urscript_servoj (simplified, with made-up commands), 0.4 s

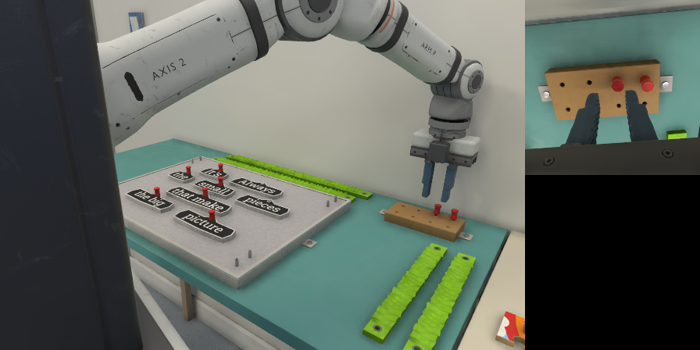R joints 97 60 54 0 65 -21, -27 -713 871, 0 0 -100, -97 -24 0, 26. Torso joints 482. Base. Camera -386 -16 1183, 75 -55 -36, -59 -81 0
servoj([1.6933, 1.0554, 0.9502, 0.0031, 1.1385, -0.3616])
rq_move(195)
set_torso([0.482])
set_base([0.000, 0.000, 0.0000])

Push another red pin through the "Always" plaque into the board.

servoj([1.6969, 1.0824, 0.9057, 0.0018, 1.1497, -0.3643])
set_base([0.000, 0.000, 0.0005])
